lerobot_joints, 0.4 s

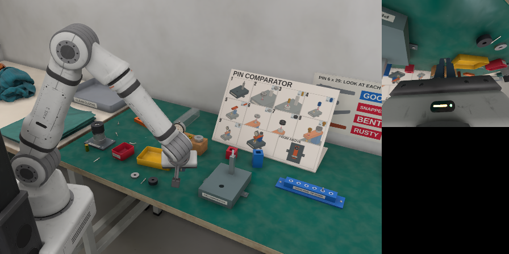R joints 84 22 123 52 51 -134, 240 -408 63, 61 9 -79, -17 99 -2, 5. Torso joints 391. Camera -673 -610 746, 86 16 -49, 18 -98 0
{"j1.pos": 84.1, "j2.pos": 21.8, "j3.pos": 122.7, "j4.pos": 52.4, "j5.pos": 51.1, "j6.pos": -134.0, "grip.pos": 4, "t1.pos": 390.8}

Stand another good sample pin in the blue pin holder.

{"j1.pos": 82.9, "j2.pos": 22.1, "j3.pos": 108.0, "j4.pos": 30.3, "j5.pos": 54.2, "j6.pos": -123.1, "grip.pos": 0, "t1.pos": 390.8}
